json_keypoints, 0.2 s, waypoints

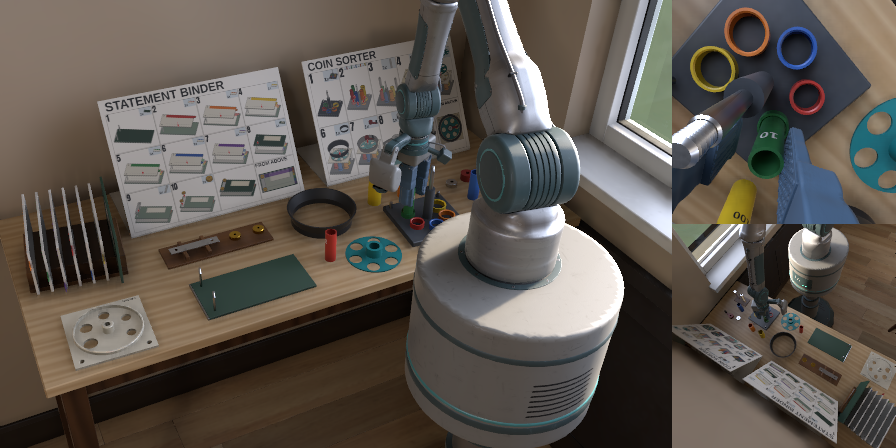R 469 -38 68, 1 0 -100, -52 86 -1, 35. Base. Camera -826 689 1076, 74 -32 -59, -37 -93 3
{"arm": {"points": [467.9, -38.0, 187.9, 483.4, -61.4, 68.1, 455.2, -14.7, 67.7]}, "base": [0.0, 0.0, 0.000]}

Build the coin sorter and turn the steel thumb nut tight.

{"arm": {"points": [467.9, -35.9, 208.5, 482.2, -58.4, 88.4, 454.1, -11.6, 88.7]}, "base": [-0.1, 0.0, -0.001]}
